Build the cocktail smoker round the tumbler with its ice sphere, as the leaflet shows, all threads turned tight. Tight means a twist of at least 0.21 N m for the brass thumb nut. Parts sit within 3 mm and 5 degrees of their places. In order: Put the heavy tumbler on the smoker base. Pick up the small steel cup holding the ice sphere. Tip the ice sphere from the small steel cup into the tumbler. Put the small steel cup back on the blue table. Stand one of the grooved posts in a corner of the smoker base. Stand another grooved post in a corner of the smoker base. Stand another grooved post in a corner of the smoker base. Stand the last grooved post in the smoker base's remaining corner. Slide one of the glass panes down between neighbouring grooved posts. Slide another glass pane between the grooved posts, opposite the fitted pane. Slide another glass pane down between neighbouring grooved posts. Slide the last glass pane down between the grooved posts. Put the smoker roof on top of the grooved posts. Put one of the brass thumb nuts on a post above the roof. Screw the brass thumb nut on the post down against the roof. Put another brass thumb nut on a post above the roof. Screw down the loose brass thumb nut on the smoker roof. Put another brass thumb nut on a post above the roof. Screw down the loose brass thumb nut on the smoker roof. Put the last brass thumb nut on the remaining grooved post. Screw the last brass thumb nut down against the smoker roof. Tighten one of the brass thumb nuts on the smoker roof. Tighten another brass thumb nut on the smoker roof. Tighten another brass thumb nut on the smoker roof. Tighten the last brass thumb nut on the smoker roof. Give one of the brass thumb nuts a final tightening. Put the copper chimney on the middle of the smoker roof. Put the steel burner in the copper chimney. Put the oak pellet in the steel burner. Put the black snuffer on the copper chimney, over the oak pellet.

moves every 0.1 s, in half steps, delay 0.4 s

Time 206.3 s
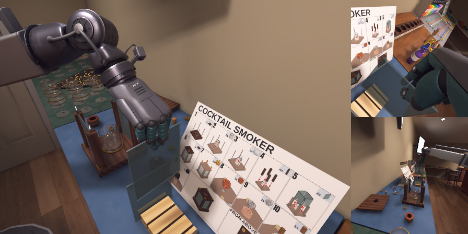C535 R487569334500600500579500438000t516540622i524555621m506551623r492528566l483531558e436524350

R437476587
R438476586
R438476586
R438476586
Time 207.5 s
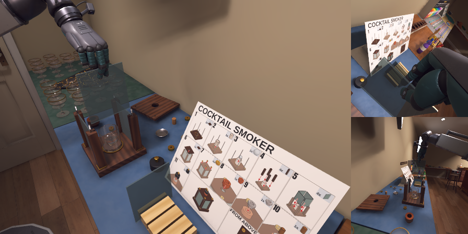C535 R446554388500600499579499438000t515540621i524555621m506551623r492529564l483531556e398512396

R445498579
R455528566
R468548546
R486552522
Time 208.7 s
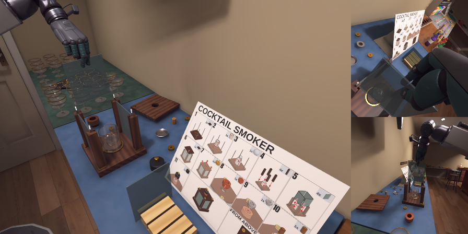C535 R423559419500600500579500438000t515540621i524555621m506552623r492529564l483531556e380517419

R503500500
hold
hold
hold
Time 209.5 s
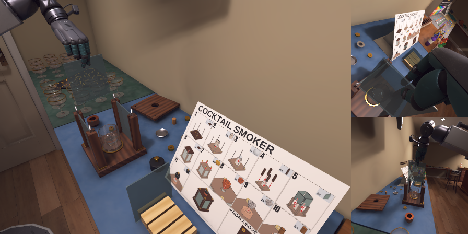C535 R423559419500600500579500438000t515540621i524554621m506552623r492529564l483531556e380517419

R500524507
R500518503
hold
hold
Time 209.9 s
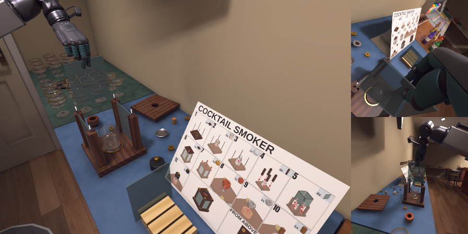C535 R423562420501600497575498433000t515540621i524554621m506552623r492529564l483531556e380521423

hold
R503500500
R504502498
R503504500
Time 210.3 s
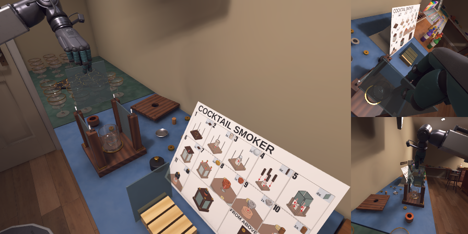C535 R422565421501600497574497432000t515540621i524554621m506552623r492529564l483531556e380523424

R502504501
R502504501
R502504501
R500506500
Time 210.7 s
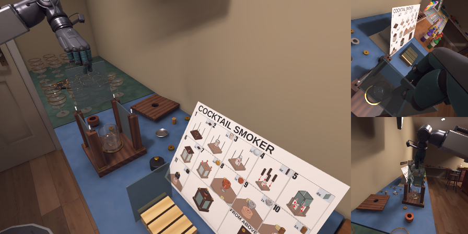C535 R423566420501600497574497432000t515540621i524554621m506552623r492529564l483531556e380523423

R500506500
R502506501
R502508501t501527486m499483490
R502498501
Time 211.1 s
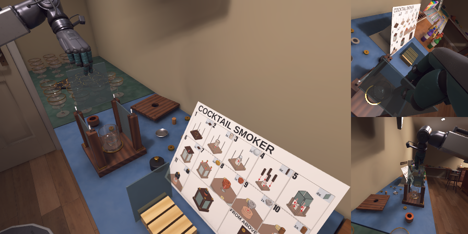C535 R423567421501600497574497432000t515540621i524554621m506552623r492529564l483531556e380525424

hold
hold
hold
hold
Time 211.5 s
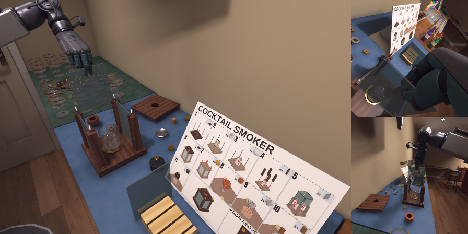C535 R422568420501600497574497432000t514540621i524554621m506552623r492529564l483531556e380525423

hold
R502496501
R502492501
R502490501
R501492498
hold
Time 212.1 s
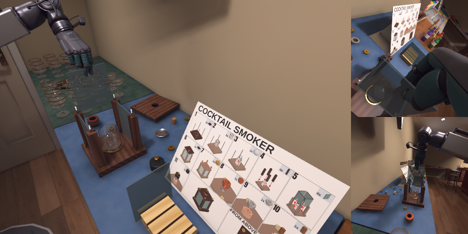C535 R423568421501600497574497432000t514540622i524554621m506552623r492529564l483531556e380525423

R502498501
hold
hold
R499498502498504499500
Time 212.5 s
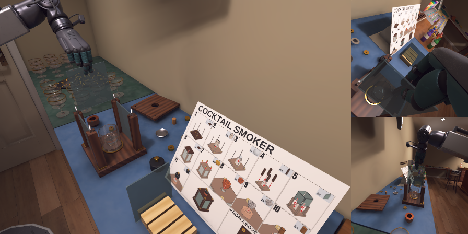C535 R423566420501600497574497432000t514540622i524554621m506552623r492529564l483531556e380524423

R498496503497508498500
R499496504
hold
hold
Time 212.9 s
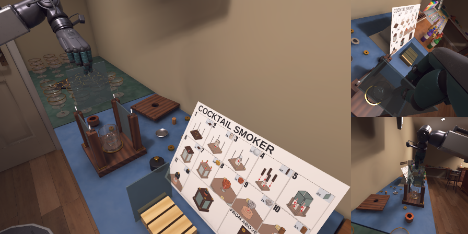C535 R423566421501600496573497432000t514540622i524554621m506552623r492529564l483531556e380524424

hold
R501500498
R501502496
Rt502527486
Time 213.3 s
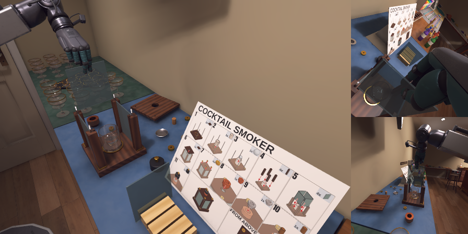C535 R422566421502600495571495430000t514540622i524554621m506552623r492529564l483531556e380523425

R500502500
R502504501
R502506501
R502506501
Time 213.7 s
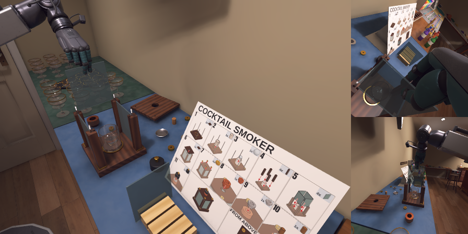C535 R422566420502600495571495430000t514540622i524554621m506552623r492529564l483531556e380524425

R502506501
R502508501
R502508501
R500504500
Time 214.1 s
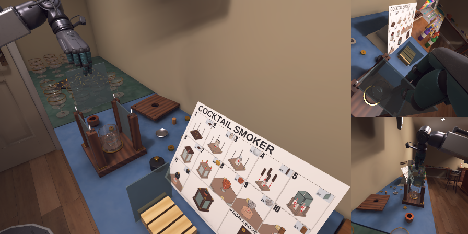C535 R422567420502600495571495430000t514540622i524554621m506552623r492529564l483531556e380525425

hold
hold
hold
R502516501
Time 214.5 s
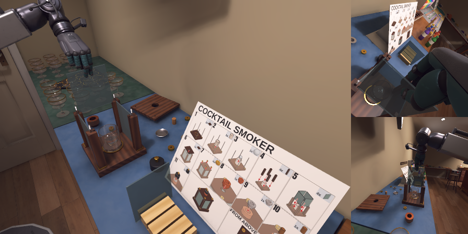C535 R422569421502600495571495430000t514540622i524554621m506552623r492529564l483531556e380526425

R502532501
R502546501
R502554501
R502566501
R500572503t503528485
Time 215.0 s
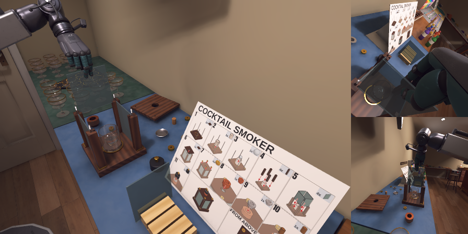C535 R422572420502600495571495430000t514540622i524554621m506552623r492529564l483531556e380530425

R500578503
R499578502
R500568500
R502556501
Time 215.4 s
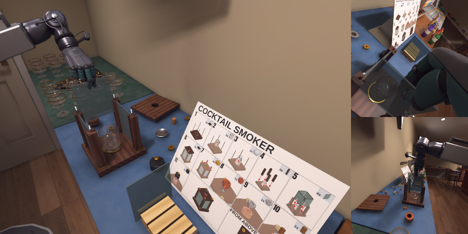C535 R422585421502600495571495430000t514540622i524554621m506552623r492529564l483531556e380542425

R502538501
R499524502
R500516500
R502512501
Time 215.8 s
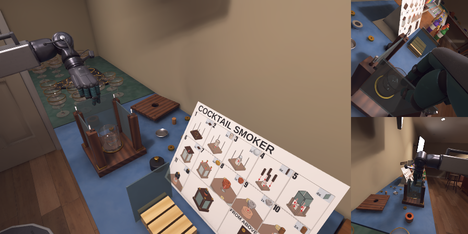C535 R422601421502600495571495430000t515540622i524554621m506552623r492529564l483531556e379554425

R502506501
hold
hold
R500500500t502521490i498493498m499486493
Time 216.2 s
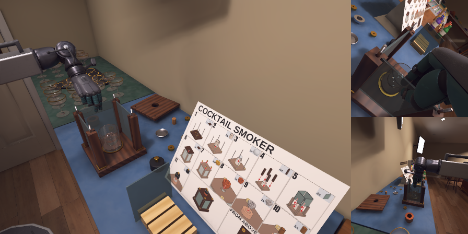C535 R422607421502600495571496430000t515540622i524554621m506552623r492529564l483531556e379558425

Rt500508497i499498499m500495497r500500499
Rt500499500i500501500m500501500r500500501
Rr499500500
R502500501t500499500i500501500m499501500r500500499
Rr500500499
Rt500498499i500503500m500503499
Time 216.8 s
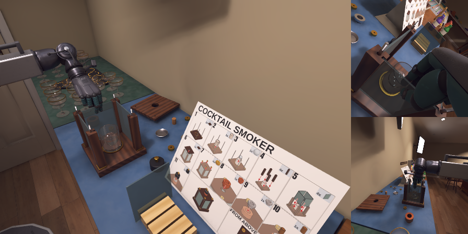C535 R422607421502600495571496430000t515539622i523555621m506552624r492529564l483531556e379559424

Rt500494499i500507501m500508499r500500503l500500503
Rt500491500i500509502m501511500r500499505l500500508
Ri500508501m500510500r499501509l500500507
Rt500497501l500501509
Rm500502500
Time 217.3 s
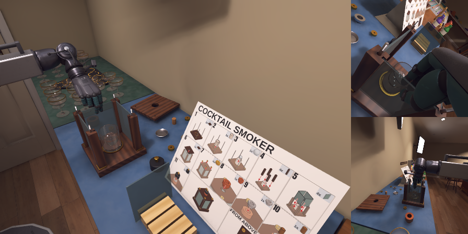C535 R422607421502600495571496430005t515536622i524557622m506555623r493529564l483531556e379559425

Rr500501503l500501505
Rr500501503l500502504
Rl500501502
Rr499501502l500501502
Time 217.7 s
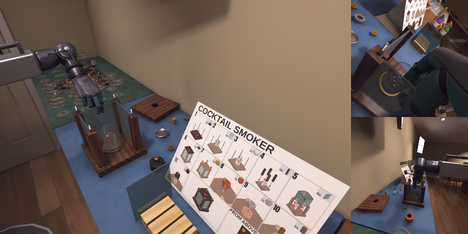C535 R422607421502600495571496430022t515529622i524566623m506566623r492529573l483531565e379559424

Rl500500502
R502496501i500499500
R502478501
R501456498
R504436491
R511430476
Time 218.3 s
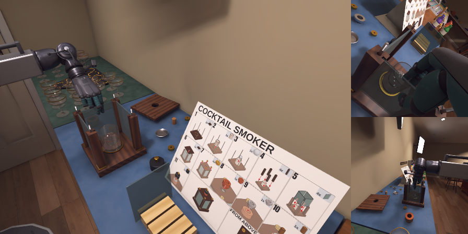C535 R422607421502600495571496430022t515529622i524566623m506566623r491531578l482532570e379558425

R523448447
R536476419
R541494406500498500500
R542502404
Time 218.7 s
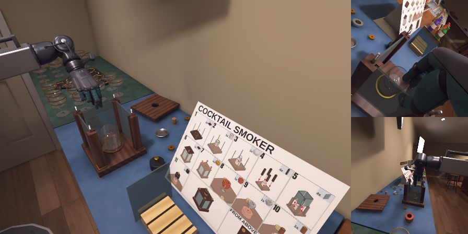C535 R423596419502600495571496430022t515529622i524565623m506566623r491531579l482532570e380548422

R542504404500498500500
R541504403500498500500
R539504405500498500500
R541504406500498500500
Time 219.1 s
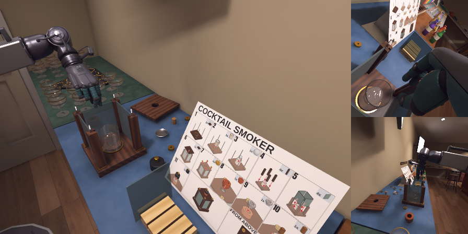C535 R430591402501600496572496430021t515529622i524565623m506566623r491531579l482532570e386545406

R541502406
R541502406498498499500
R542504404
R542504404500498500500
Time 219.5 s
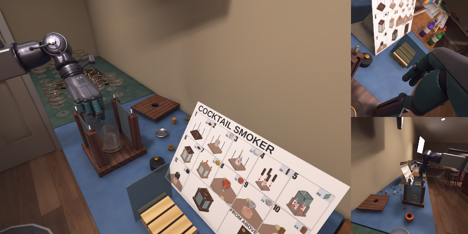C535 R439592380501600497573498432021t515529622i524565623m506566623r491531579l482532570e394545387

R541502406
R542502404498498499500
R541502406498498499500
R541502406500498500500
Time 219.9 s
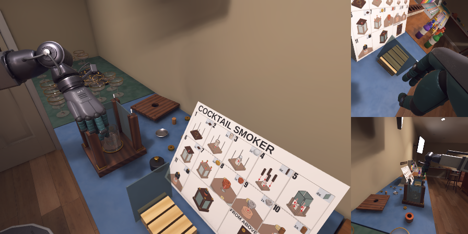C535 R448593359501600497574498433021t515529622i524565623m506566623r491531579l482532570e401546369

R541502406501498498500
R540502407501498498500
R540502407500498500500
R541502406
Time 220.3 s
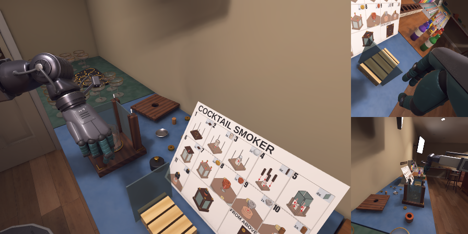C535 R457593338500600498575498434021t515529622i524565623m506566623r491531579l482532570e410546351

R541502406498498499500
R540502410
R538504413500498500500
R535506421500498500500
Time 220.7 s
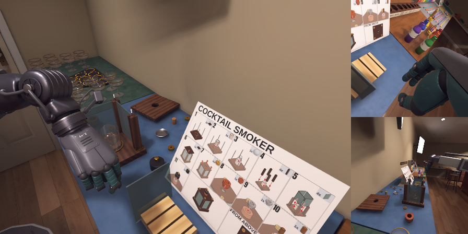C535 R466594317500600499576499435021t515529622i524565623m506566623r491531579l482532570e418546332

R523520447
R513530472
R506522492
hold
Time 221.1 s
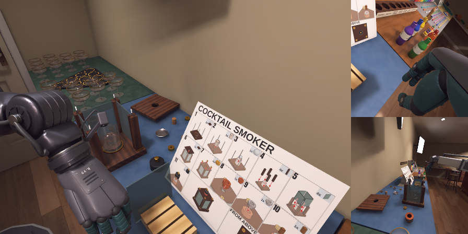C535 R474595296500600500577500436021t515529622i524565623m506566623r491531579l482532570e427547315

hold
hold
hold
hold
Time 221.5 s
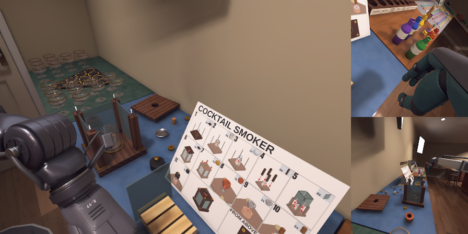C535 R477600290500600499577499437021t515529622i524565623m506566623r491531579l482532570e429551312

R499498504
hold
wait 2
B502502500
B508507500
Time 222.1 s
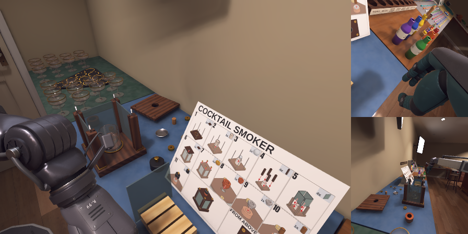C535 R477599291500600499577499437021t515529622i524565623m506566623r491531579l482532570e428551312

B517515500
B526523500
B534531500
B540536500
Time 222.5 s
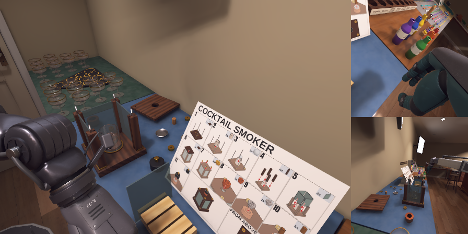C535 R477600292500600499577499436021t515529622i524565623m506566623r491531579l482532570e428551314

R499498504 B543540500
B546542500
B549544500
B548543500
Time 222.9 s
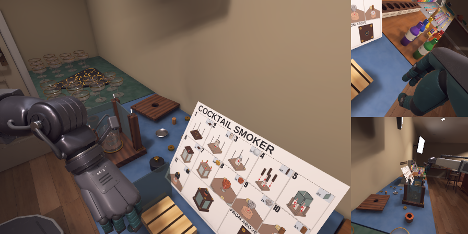C535 R475599312500600499577499437021t515529622i524565623m506566623r491531579l482532570e427550333

B544540500
B541537500
B535532500
B527525500
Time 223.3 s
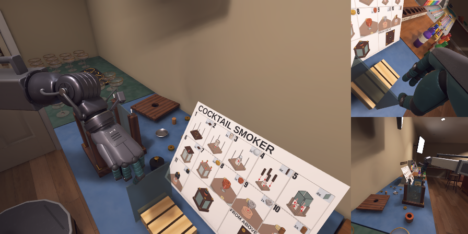C535 R474599339500600499577499437021t515529622i524565623m506566623r491531579l482532570e425551360

B519517500
B510509500
hold
hold
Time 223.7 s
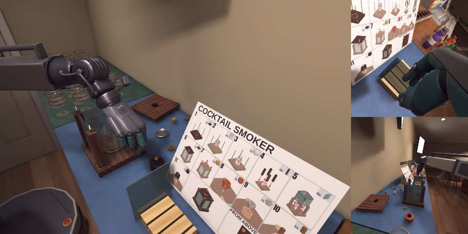C535 R472599361500600499577499437021t515529622i524565623m506566623r491531579l482532570e423551381

hold
hold
hold
R507496488
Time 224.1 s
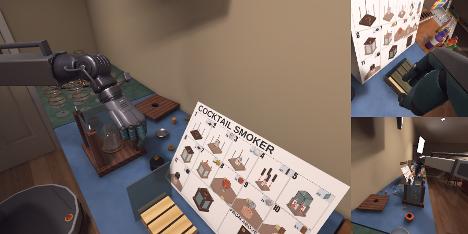C535 R471599363500600499577499436021t515529622i524565623m506566623r491531579l482532570e423551385

R515494466
R523492450500498500500
R527492438
R529492434500498500500
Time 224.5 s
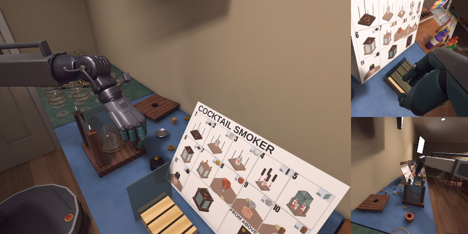C535 R472599362500600499577499437021t515529622i524565623m506566623r491531579l482532570e423550383

R527494438500498500500
R519504454500498500500
R512512471500498500500
R506510489
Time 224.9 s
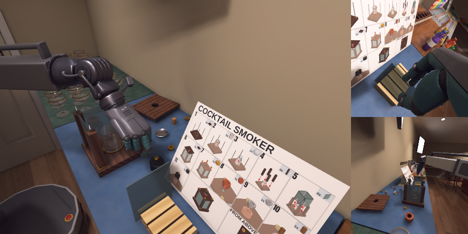C535 R478598349500600500578500438021t515529622i524565623m506566623r491531579l482532570e429549371

R501502498
hold
hold
R504516501
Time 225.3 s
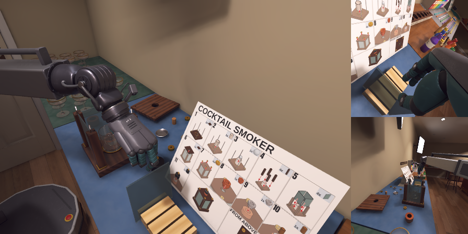C535 R481600341500600500579500439021t515529622i524565623m506566623r491531579l482532570e433550364

R506536499
R503548500
R502552501
R500540503
R500530503
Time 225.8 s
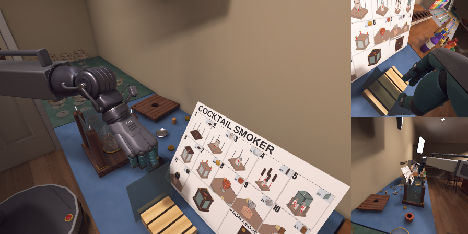C535 R481602341500600500579500439021t515529622i524565623m506566623r491531579l482532570e433554364

R500514503
hold
hold
Rt500503500i500496500m500497500
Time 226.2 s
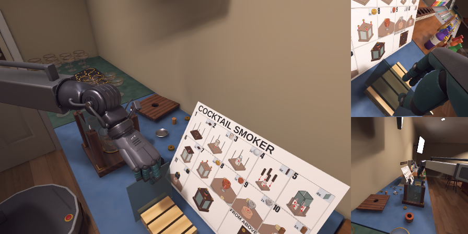C535 R482612341500600500579500439021t515529622i524565623m506566623r491531579l482532570e434562363

Rt500506500i500493499m500494500
Ri500493499
Rt500505500i500495499m500494500
Rt500505500i500495499m500494500
Rt500505500i500495499m500494500
